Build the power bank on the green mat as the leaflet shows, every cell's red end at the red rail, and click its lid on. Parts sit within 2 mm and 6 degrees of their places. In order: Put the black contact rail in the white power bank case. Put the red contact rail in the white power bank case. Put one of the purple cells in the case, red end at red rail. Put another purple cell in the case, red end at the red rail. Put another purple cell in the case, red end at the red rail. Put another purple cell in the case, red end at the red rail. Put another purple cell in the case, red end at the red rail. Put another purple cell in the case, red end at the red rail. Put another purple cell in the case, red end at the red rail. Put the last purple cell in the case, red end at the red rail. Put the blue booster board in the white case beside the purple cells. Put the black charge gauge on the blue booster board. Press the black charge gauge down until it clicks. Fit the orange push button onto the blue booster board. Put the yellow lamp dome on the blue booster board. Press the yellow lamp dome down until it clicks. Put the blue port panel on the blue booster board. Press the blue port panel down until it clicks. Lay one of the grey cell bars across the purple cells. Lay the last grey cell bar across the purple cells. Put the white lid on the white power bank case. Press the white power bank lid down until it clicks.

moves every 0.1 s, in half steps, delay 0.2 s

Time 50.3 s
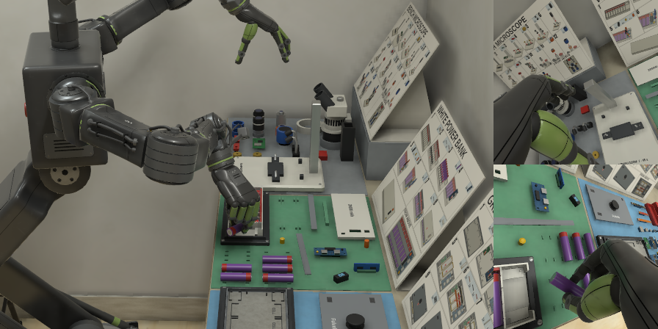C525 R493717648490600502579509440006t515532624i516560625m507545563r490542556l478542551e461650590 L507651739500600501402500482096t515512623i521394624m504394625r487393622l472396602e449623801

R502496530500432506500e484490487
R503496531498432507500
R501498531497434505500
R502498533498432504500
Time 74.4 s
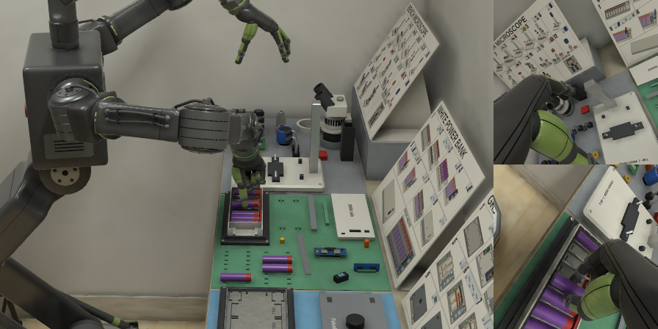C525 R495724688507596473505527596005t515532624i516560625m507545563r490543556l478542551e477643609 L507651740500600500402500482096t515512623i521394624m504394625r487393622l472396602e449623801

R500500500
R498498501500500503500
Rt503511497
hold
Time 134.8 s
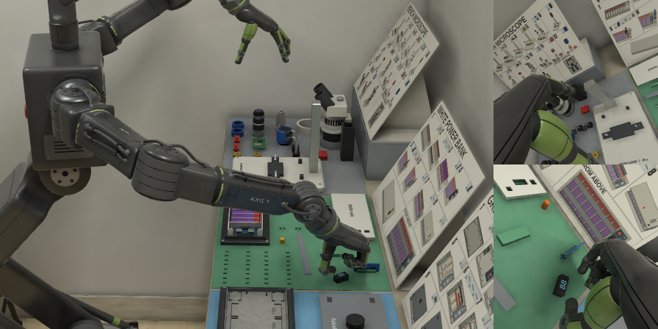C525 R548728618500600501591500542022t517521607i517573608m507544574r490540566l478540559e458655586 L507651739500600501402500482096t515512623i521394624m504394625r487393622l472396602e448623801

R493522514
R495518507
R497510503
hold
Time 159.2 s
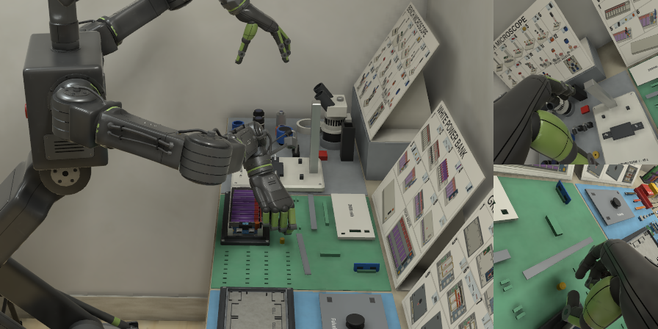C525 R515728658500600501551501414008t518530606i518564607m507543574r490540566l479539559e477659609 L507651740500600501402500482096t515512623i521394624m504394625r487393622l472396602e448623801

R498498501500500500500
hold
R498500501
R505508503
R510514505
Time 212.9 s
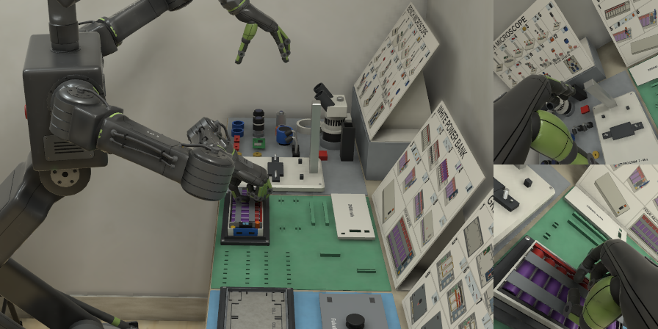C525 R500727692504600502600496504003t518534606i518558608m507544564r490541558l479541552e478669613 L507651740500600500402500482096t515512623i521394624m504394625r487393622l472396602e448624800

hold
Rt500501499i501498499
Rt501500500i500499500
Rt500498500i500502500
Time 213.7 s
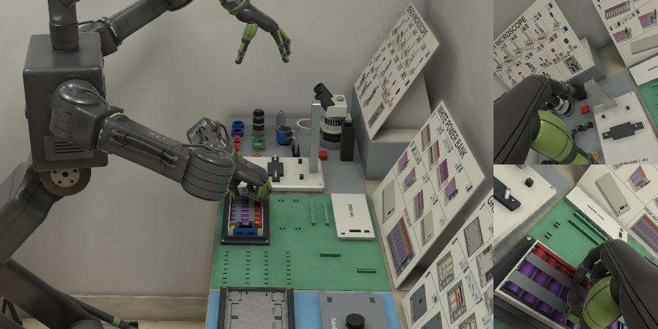C525 R500727692504600502600496504005t517532606i518560608m507544564r489542557l478541552e478670614 L507651740500600500402500482096t515512623i521394624m504394625r487393622l472396602e448624800

Rt500501500m500499507l500499503
Rm500500506r501498504
Rr501498504l501500502
Rl501500503
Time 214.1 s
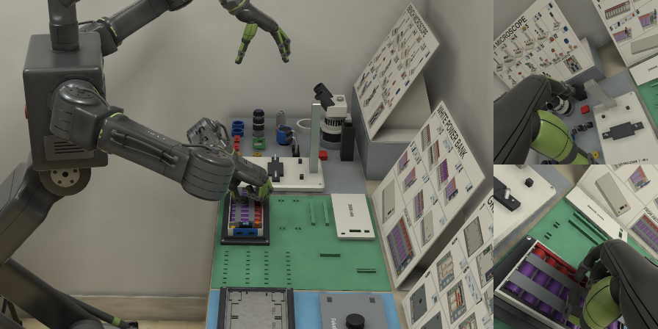C525 R500727692504600502600496504006t517532606i518562608m507543570r490541561l478540556e478670614 L507651740500600500402500482096t515512623i521394624m504394625r487393622l472396602e448624800

R498496494499500493500r500500502l500500502
R495494485497500481500l500500502
R495496485497500479500r499501501
R502496493
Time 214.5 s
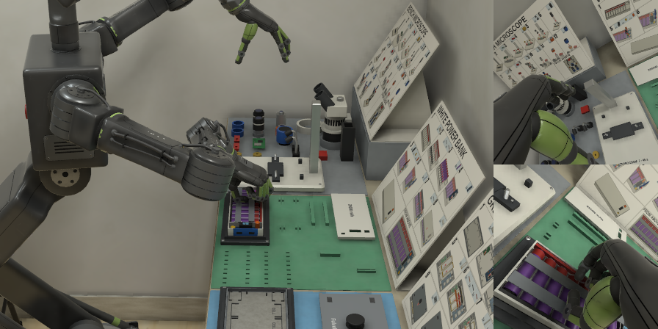C525 R500727692506600502600494504006t517532606i518562608m507543574r491539565l479539558e477670613 L507651740500600500402500482096t515512623i521394624m504394625r487393622l472396602e448624800

R507498499
R511498501
R507498502
hold
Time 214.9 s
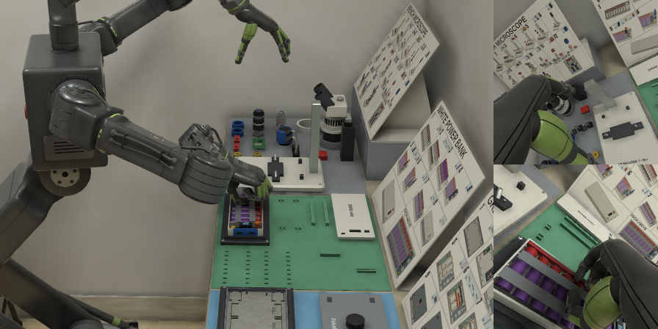C525 R501727690515599501599485504006t517532606i518562608m507543574r490540566l478539559e477671612 L507651740500600500402500482096t515512623i521394624m504394625r487393622l472396602e448624800

hold
R494496502
R491490502e504492505
R494482502e504488502
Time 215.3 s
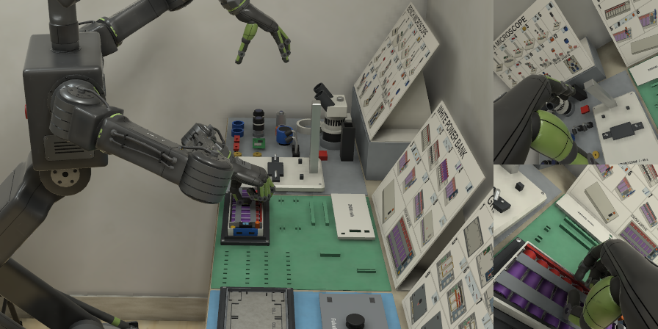C525 R502727690515599501599485504006t517532606i518562608m507543574r490540566l478540559e477671613 L507651740500600500402500482096t515512623i521394624m504394625r487393622l472396602e448624800

R497482500e502490499
hold
R499496498
hold
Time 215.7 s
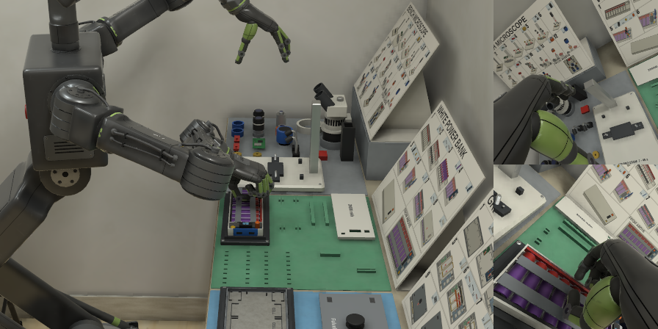C525 R501724690515599501599485504006t517532606i518562608m507543574r490540566l478540559e477669613 L507651740500600500402500482096t515512623i521394624m504394625r487393622l472396602e448624800

hold
R498498501
R498494501t500494500i499506499
R497478500t500492502i499508500
R497462500500494497500
R496454498502474493500t500497500
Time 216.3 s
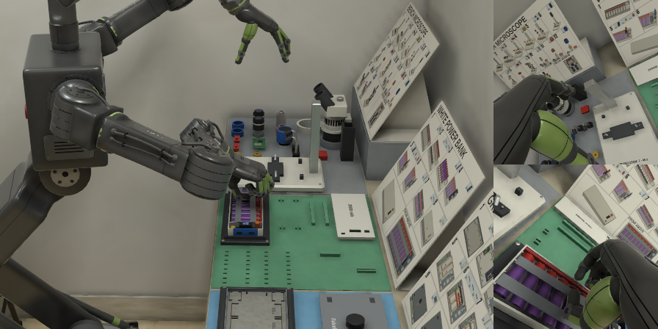C525 R501724690515599501599485504007t517531606i518563608m507543574r490540566l478540559e477668613 L507651740500600500402500482096t515512623i521394624m504394625r487393622l472396602e448624800

R492456494502452487500i500501500
R488464489504440483500e447466414
R483472486505438485500
R478486484508438485500
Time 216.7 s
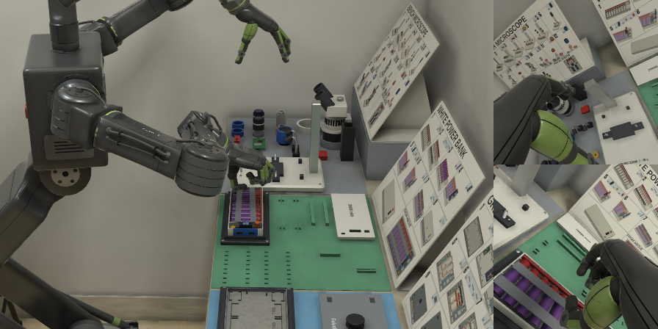C525 R501716690518598504597481517017t517524607i517569608m507543574r490540566l478540559e474664605 L507651740500600500402500482096t515512623i521394624m504394625r487393622l472396602e448624801

R477500483509438487500
R480518483511438488500
R487528488512442490500
R491532492510458494500
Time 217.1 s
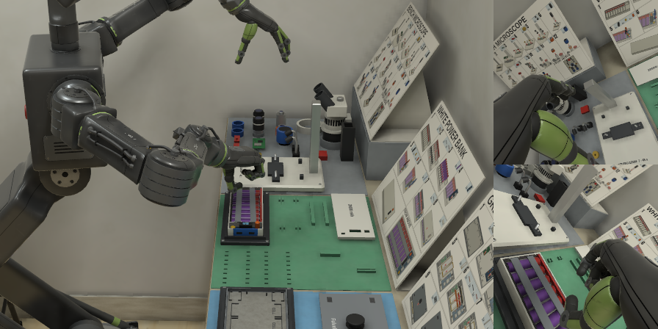C525 R497712687525595521573468561017t517524607i517570608m507543574r490540566l478540559e458659587 L507651739500600500402500482096t515512623i521394624m504394625r487393622l472396602e448624801

R496530495507474496500
R497518500
R498506501501496502500
hold
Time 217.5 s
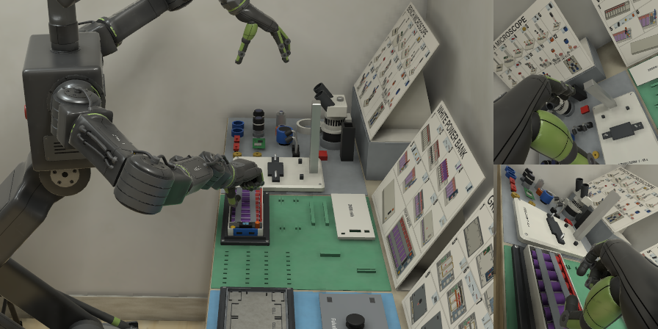C525 R495718686522591535548459578017t517524607i517570608m507543574r490540566l478540559e451659582 L507651739500600501402500482096t515512623i521394624m504394625r487393622l472396602e449624800

R498498501
hold
Rt513507503i499507503m499500506r500500501
Rt535523500i500531509m498510531r500500517l501499506
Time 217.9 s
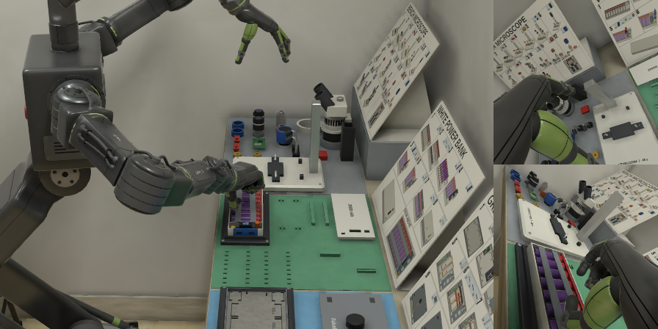C525 R495719686520591536547459578017t517524607i517570608m507543574r490540566l478540559e451659582 L507651739500600501402500482096t515512623i521394624m504394625r487393622l472396602e449624800

Rt546542490i504557501m497552551r497527548l497507530
Rt536555475i507557490m498596529r492578546l487541544
Rt508557467i508540481m500593497r493597515l480577521
Rt489541475i507517487r496575483l484570498
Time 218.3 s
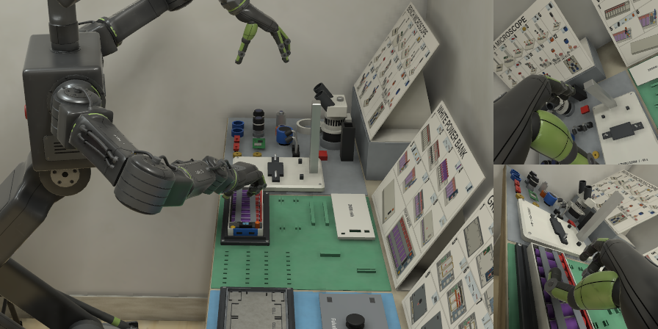C525 R495719686520591536547459578025t560554605i518615616m504572621r488551603l480541580e451659582 L507651739500600501402500482096t515512623i521394624m504394625r487393622l472396602e449624800

Rt487521487i504504496m501521484r500524488l494533489
Rt492503501i502496504m500499501r501504497l499507495
Rt495493510i502491509m500456521r502477514l500494504
Rt491485516i502480516m501405505r505424508l507462512
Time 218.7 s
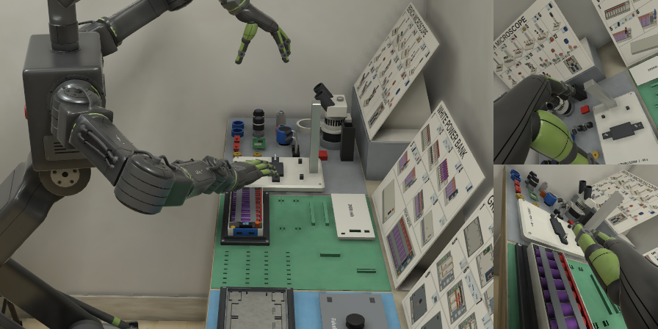C525 R495719686520591536547459578027t558603574i526641600m504650605r483637604l459614593e451659582 L507651739500600501402500482096t515512623i521394624m504394625r487393622l472396602e449624800

Rt482481515i502475516m501402457r507403469l516428490
Rt479484510i501482511m501441439r505432444l517434460
Ri500489505r503476451l516468452
Ri500495502m500500486l506495474
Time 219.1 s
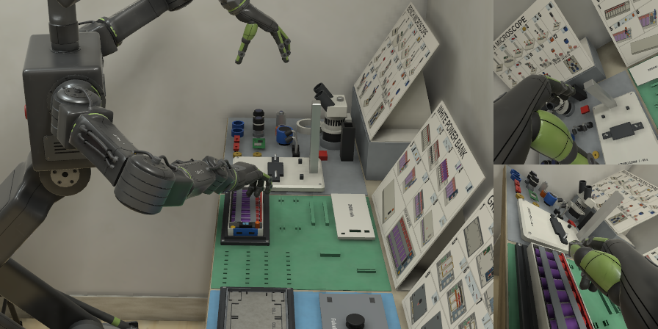C525 R495719686520591536547459578000t543586592i529617618m505543592r489544596l466552596e451659582 L507651739500600501402500482096t515512623i521394624m504394625r487393622l472396602e449624800

Rt499498500m500500496r500500494l500500493
R497500503t500498500m500500498r500501495l500500496
R497514503
R497530500l500500498
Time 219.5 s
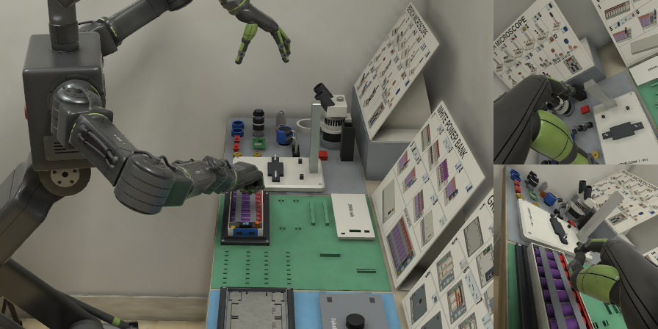C525 R495719686520591536547459578000t533579594i529610621m506540565r490537562l478537558e451659582 L507651739500600501402500482096t515512623i521394624m504394625r487393622l472396602e449624800

R497536500
R497536503
R497528503
R497520500
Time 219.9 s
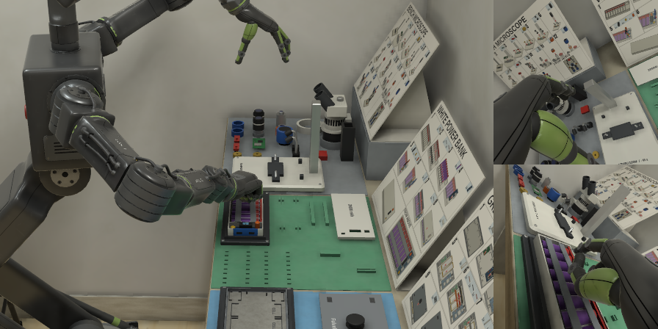C525 R495726686520591536547459578000t533578595i529610621m506540564r491537559l478537555e451663582 L507651739500600501402500482096t515512623i521394624m504394625r487393622l472396602e449624800

hold
R497502503
hold
R498498501
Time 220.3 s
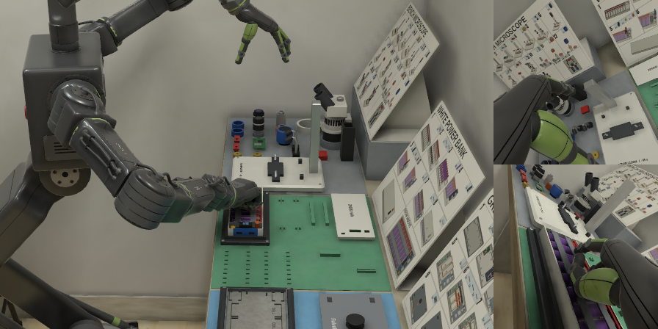C525 R495730686520591536547459578000t533578595i529610621m506540564r491537559l478537555e451667583 L507651739500600501402500482096t515512623i521394624m504394625r487393622l472396602e449624800

hold
R498500501
R498502501
R498502501
R500502500
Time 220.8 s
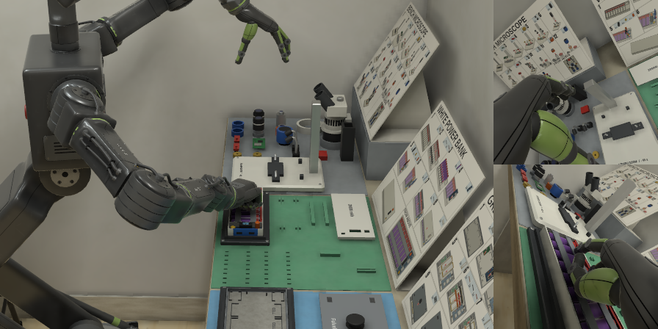C525 R495730686520591536547459578000t533578595i529610621m506540564r491537559l478537555e451668583 L507651739500600501402500482096t515512623i521394624m504394625r487393622l472396602e449624800

R503502500
R506502500
R506502500t499499501
R504502499
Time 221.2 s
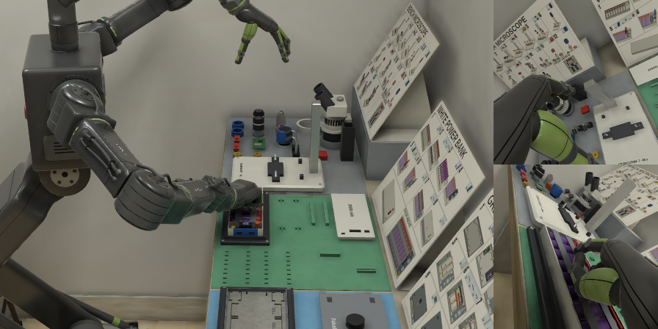C525 R495730686520591536547458578000t533579594i529610621m506540564r491537559l478537555e451668583 L507651739500600501402500482096t515512623i521394624m504394625r487393622l472396602e449624800

hold
R498500501i499499501
R498500504498502501500i499498501
R498500507t500498502
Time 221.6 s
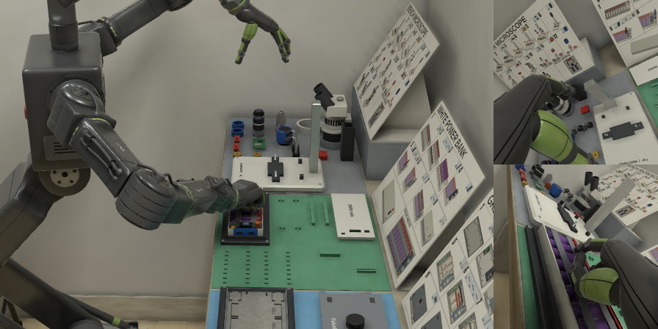C525 R496730686520591536546458578000t532579593i529611621m506540564r491537559l478537555e451668583 L507651739500600501402500482096t515512623i521394624m504394625r487393622l472396602e449624800

R498502507i499499500
R498502507i499499500
R498502507
R498500507
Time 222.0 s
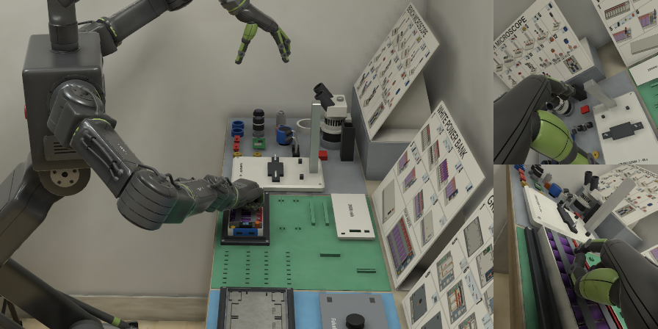C525 R496730687520591536547459578000t532578594i528610621m506540564r491537559l478537555e452668584 L507651739500600501402500482096t515512623i521394624m504394625r487393622l472396602e449624800

R497498505
R498492504
R497474503499500498500t501499502i501499500
R497460503t501500500i501500500e506468498
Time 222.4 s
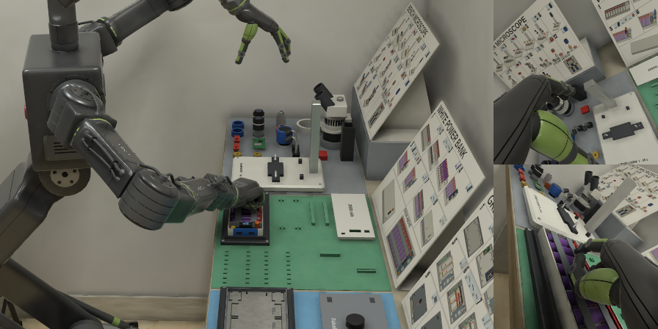C525 R496730687520591536547459578000t532578595i528609621m506540564r491537559l478537555e452668584 L507651739500600501402500482096t515512623i521394624m504394625r487393622l472396602e449624800

R497470500t500501499
Ri500501500
hold
hold
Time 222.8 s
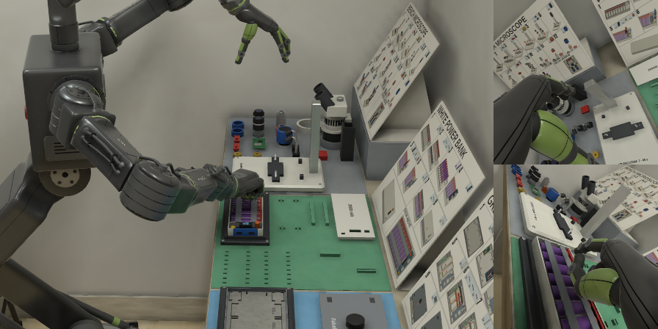C525 R496725687521591535547459578000t533577595i529609621m506540564r491537559l478537555e453664584 L507651740500600501402500482096t515512623i521394624m504394625r487393622l472396602e448624800

R500484503
R504470502
R517466501
R530468501
R537476503
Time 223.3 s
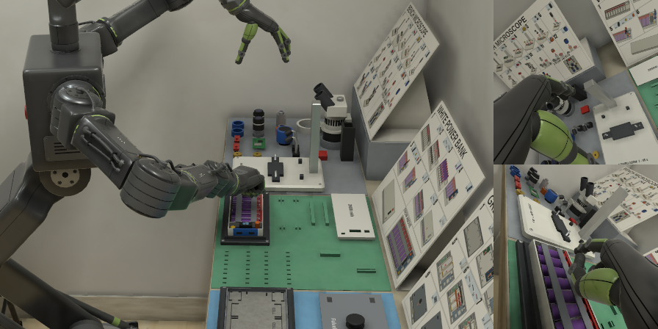C525 R497722687521591535547459578000t532578595i529610621m506540564r491537559l478537555e453661584 L507651739500600501402500482096t515512623i521394624m504394625r487393622l472396602e448624800

R534486502
R520494501
hold
hold
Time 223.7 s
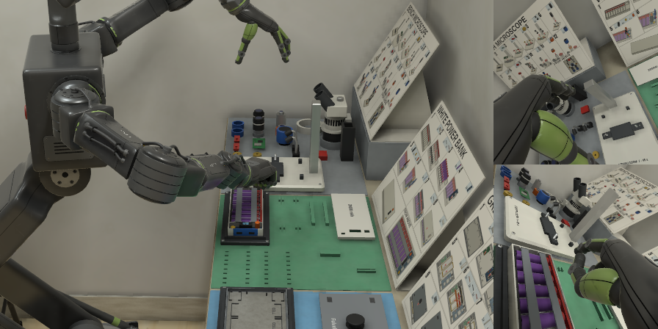C525 R504717688520591535547459578000t532578595i529610621m506540564r491537559l478537555e457656586 L507651739500600501402500482096t515512623i521394624m504394625r487393622l472396602e448624800

hold
hold
Rt500494508i498500501
Rt498476522i494499501m500501503r500501501l500501500
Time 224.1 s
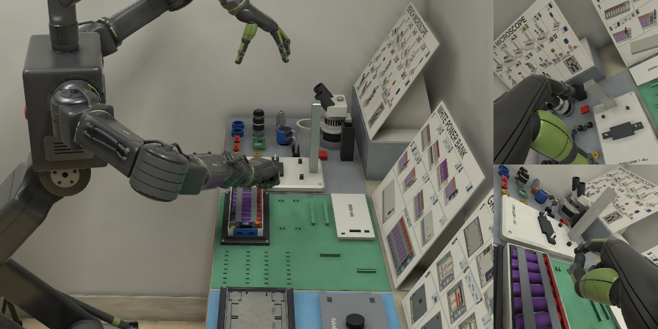C525 R505717688520591535547459578000t532578595i529610621m506540564r491537559l478537555e457655586 L507651739500600501402500482096t515512623i521394624m504394625r487393622l472396602e448624800

Rt491440531i493497502m500501505r500501503l500501501
Rt487421520i491495502m501503508r500502506l501501503
Rt488443508i493497501m501502506r500502506l501501504
Rt490468498i494498501m500502505l501501504
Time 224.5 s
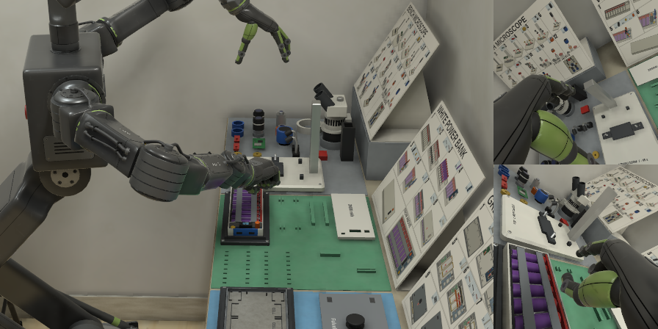C525 R505717688520591535547459578021t528539624i522608623m506541568r491538561l478538555e457655586 L507651739500600501402500482096t515512623i521394624m504394625r487393622l472396602e448624800

Rt494486497l500501502
Rt497491497
R501496502500502500500t499502500i500495502
R517496501498508501500i500495501
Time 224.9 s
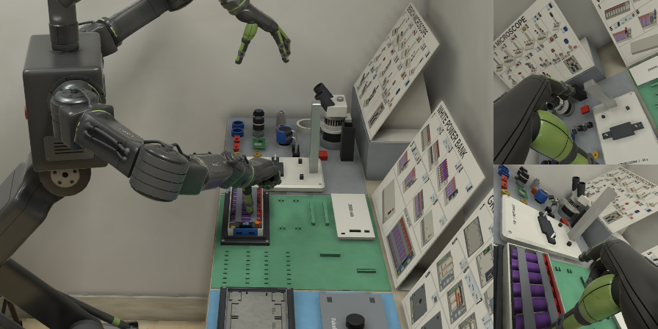C525 R505717688520591535547459578067t516491624i515605624m506543574r491540566l479539560e457655586 L507651739500600501402500482096t515512623i521394624m504394625r487393622l472396602e448624800

R537498503494514502500i500495501
R555498505491524505500t500506501i500497501
R569496506489534509500t500501500i500499500
R576498506489542512500e549488548
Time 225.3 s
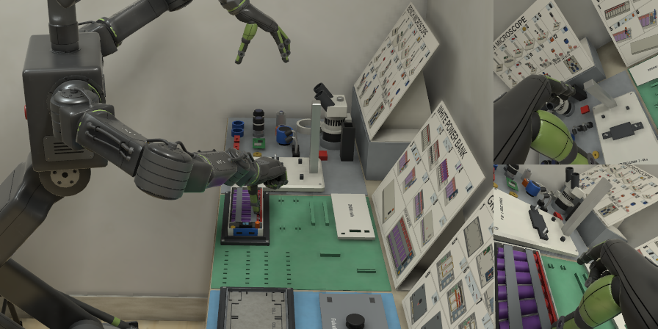C525 R511717688522593531554462575061t515495625i515599625m506543574r491540566l479539560e459655588 L507651739500600501402500482096t515512623i521394624m504394625r487393622l472396602e448624800

R583496505488548513500i500502499e554486559
R586496505486552515500e558490567
R585496506487554516500e553488573
R585498506490554516500e552488582 Le500502500
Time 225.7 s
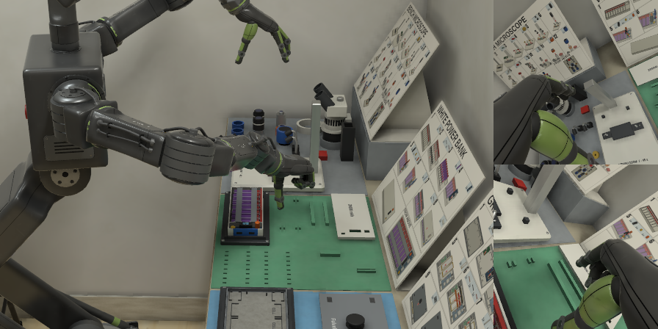C525 R526717688520596518576473560058t515496625i515595627m506543574r491540566l479539560e469653598 L507651739500600501402500482096t515512623i521394624m504394625r487393622l472396602e449624800

R583498505493552517500e545492583
R579502503495546515500e538498581
R574506503496540514500e531504582
R559516501498532513500e525514571
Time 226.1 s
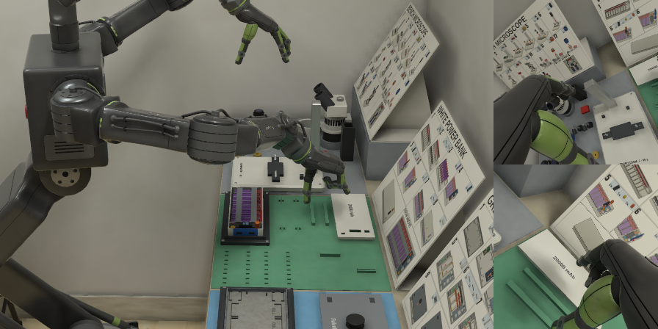C525 R547718689510599504597490523059t515495625i515596626m506543574r491540566l479539560e480651614 L507651740500600501402500482096t515512623i521394624m504394625r487393622l472396602e448624801

R545524500498524510500e517518559
R527526501498516504500
R510526499500508500500
R500516497
